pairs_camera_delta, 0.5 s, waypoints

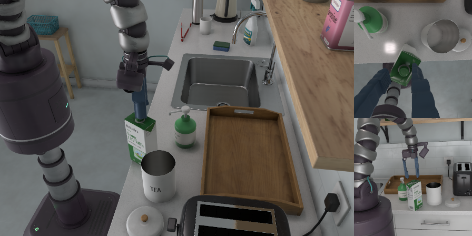R -112 -13 906, 0 81 59, 2 59 -81, 52. Camera 800, 0 -77 -63

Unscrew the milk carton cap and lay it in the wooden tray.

position x=-3 y=+22 z=+28 rotation rx=-0.1 ry=+0.0 rz=+0.0 grip=-10
